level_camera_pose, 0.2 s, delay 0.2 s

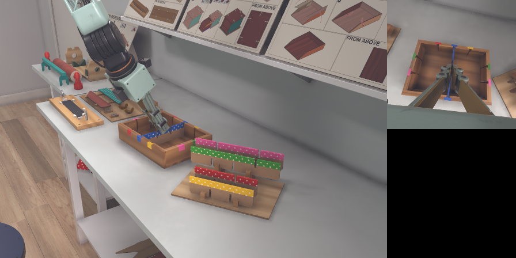R -106 513 1161, 39 87 31, 63 0 -78, 3. Camera 584, 0 41 91, 100 1 0
R473628540539587531563500422003

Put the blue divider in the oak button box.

R473629540539587531563500423018
